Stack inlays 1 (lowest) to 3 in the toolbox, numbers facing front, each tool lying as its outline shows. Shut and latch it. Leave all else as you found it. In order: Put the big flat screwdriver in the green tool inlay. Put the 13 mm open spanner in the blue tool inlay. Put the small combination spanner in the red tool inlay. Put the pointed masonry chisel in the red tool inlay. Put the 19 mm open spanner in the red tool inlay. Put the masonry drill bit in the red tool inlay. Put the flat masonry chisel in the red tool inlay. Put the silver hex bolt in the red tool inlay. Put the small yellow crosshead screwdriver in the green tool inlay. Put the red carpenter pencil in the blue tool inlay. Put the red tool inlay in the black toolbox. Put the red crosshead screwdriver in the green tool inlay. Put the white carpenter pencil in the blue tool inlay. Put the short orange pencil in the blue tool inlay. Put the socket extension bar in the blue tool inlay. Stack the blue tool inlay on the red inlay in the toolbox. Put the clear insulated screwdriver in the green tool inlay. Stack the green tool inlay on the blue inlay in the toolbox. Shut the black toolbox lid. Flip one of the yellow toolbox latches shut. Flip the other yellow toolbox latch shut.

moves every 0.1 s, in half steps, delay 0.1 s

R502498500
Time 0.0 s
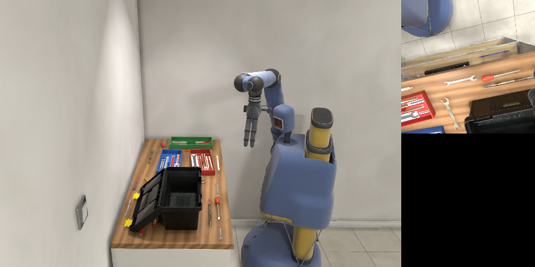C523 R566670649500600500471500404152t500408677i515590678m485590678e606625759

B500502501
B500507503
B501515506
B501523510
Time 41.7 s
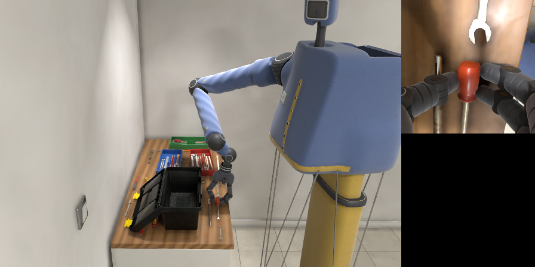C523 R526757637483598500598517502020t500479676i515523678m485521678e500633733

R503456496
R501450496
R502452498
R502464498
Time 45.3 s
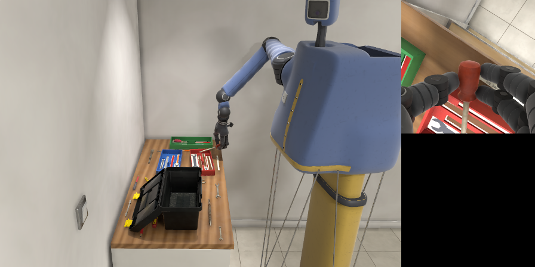C523 R533742779495596529542528414020t500479676i515523678m485521678e608584790

R462496593522522502500e447516503
R462498593522524502500e443520500
R462496593520524501500
R460496593520522499500
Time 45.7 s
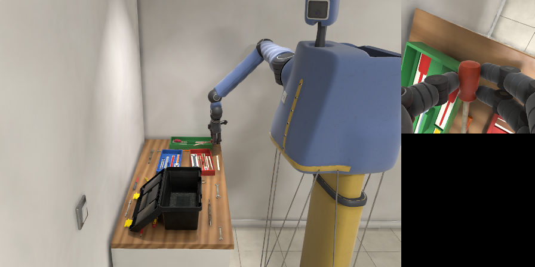C523 R525742801501590543526541413020t500479676i515523678m485521678e597587790

R465498589521522497500
R466496581519520497500
R473496562514514498500t500525489i500480492m500480491
R483496540512510500500
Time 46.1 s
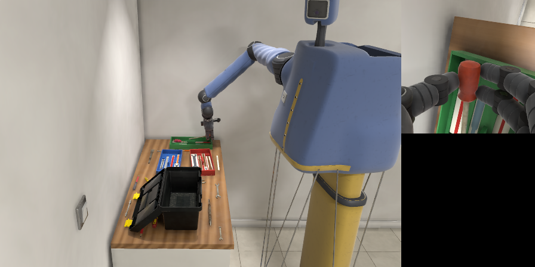C523 R517742821510584553513552415020t500479676i515523678m485521678e584591789

R491496517508506499500
hold
hold
hold
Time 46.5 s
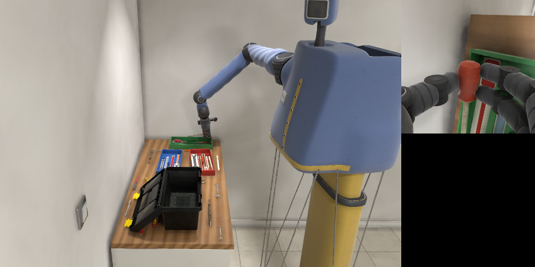C523 R515742825512582556510555417020t500479676i515523677m485521678e580592788

hold
hold
R500508498
R500520498500498498500
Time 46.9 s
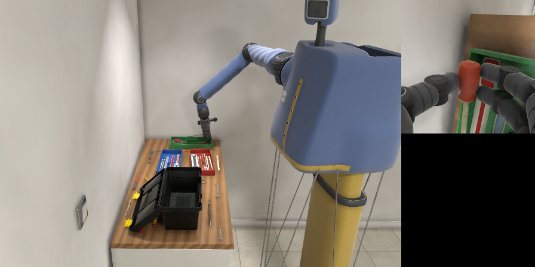C523 R515742825512582556510555417020t500479676i515523677m485521678e579592788

R500522498
R502520498
R503520496
R503518496
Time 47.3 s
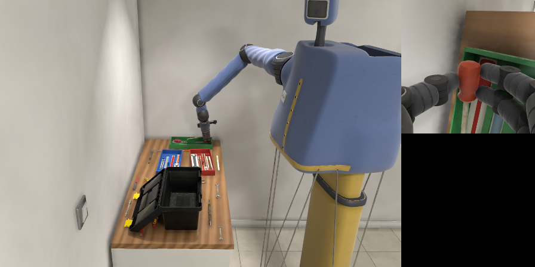C523 R515748825513582556512555417020t500479676i515523677m485521678e575594787

R502516498
R502514498
R503508496
hold
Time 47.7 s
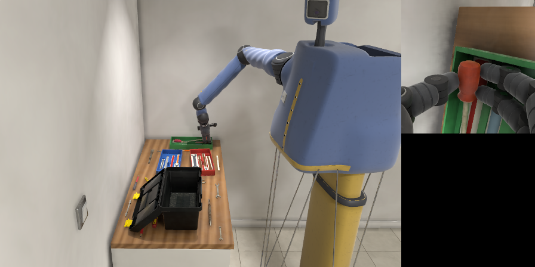C523 R515753825513582556512555417020t500479676i515523677m485520678e572596787

hold
R502494498
hold
hold
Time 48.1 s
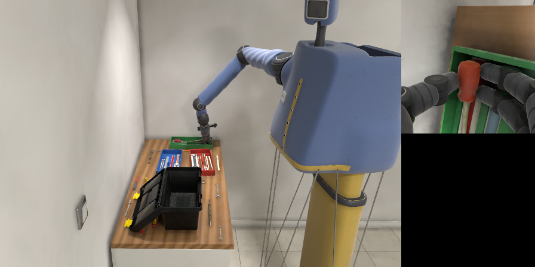C523 R515753825513582556512555417020t500479676i515523677m485521677e572595787

Rt500520492i500484494m500484494
Rt500513496i500490497m500490497
Rt500504499i500496499m500496499
Rt500499500i500501500m500501500
Rt500498500i500502500m500502500
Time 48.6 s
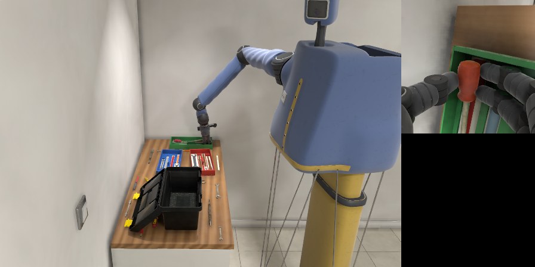C523 R515753825513582556512555417022t500477677i515523678m485521678e572595787

Rt500498500i500503500m500503500
Rt500498500i500503500
Rt500497500i500501500m500503500
hold
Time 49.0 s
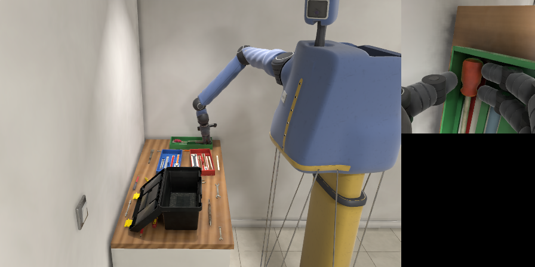C523 R515753825513582556512555417029t500474677i515526678m485525678e572595787

Rt500498500m500502500
hold
R502498498m500502500
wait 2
R502478498m500503501
R502458498t500496500i500504500m500507501
R502442498m500505500
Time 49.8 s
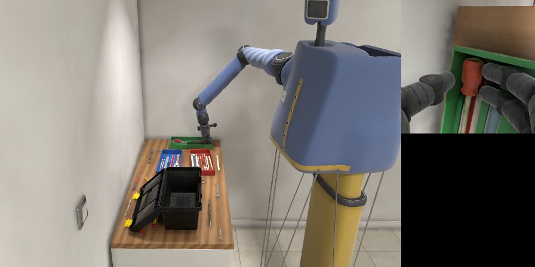C523 R515750825513582556512555417032t500472677i515526678m485527678e575594787

R502434498m500503500
R502442498i500502500
R502458500
R500478500
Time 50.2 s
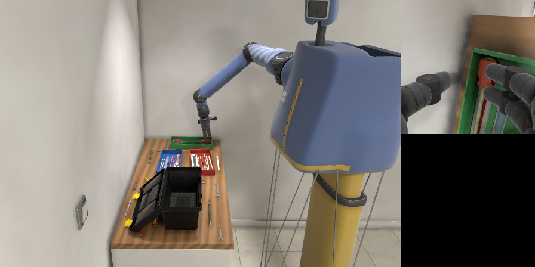C523 R515738825512582556512555417039t500469677i515530678m485531678e583590789

hold
hold
hold
R503474496
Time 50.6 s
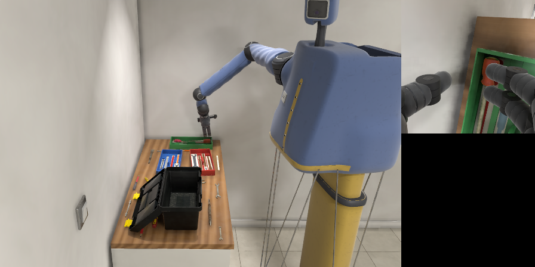C523 R515737825513582556512555417040t500468677i515531678m485531678e583590789

R503452496
R502430498e536494504
R504416499e544496503
R502406498
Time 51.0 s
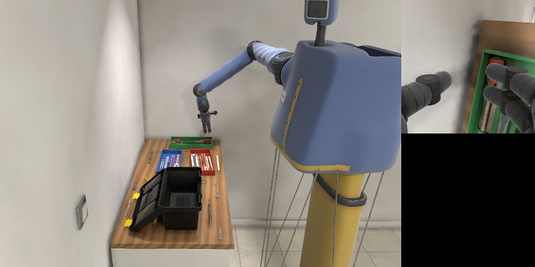C523 R515725825512582556512555417040t500468677i515531678m485531678e592588790

R500402500
R502402498
R500406498e516482501
R500428498e504476499
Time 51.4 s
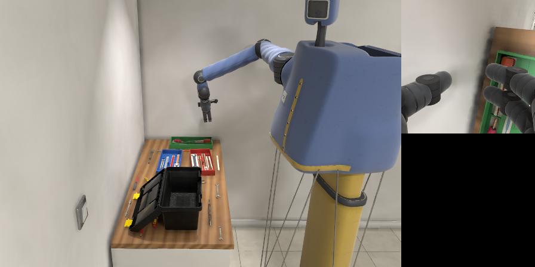C523 R515704825512582556512555417040t500468677i515531678m485531678e601585790

R502454498e496480499
R502464498e496484499
R500464498e492476499
R502464498e490470498
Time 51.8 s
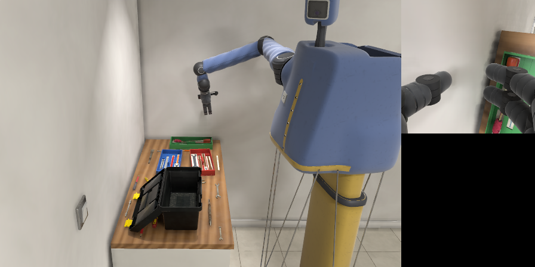C523 R515694825512582556512555417040t500468677i515531678m485531678e602579790

R503464496e490470498
R503462496e494468497
R503476496e492482499
R503490496e496496499
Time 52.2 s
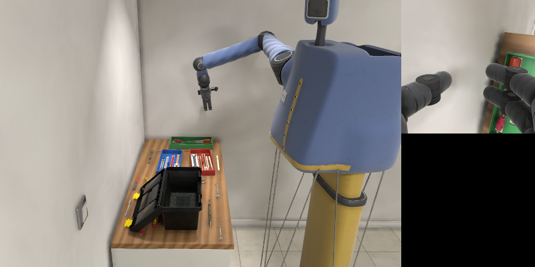C523 R515687825513582556512555417040t500468677i515531678m485531678e602573790

hold
R502498498
Rt500499500
Rt500491503i500509503m500508503
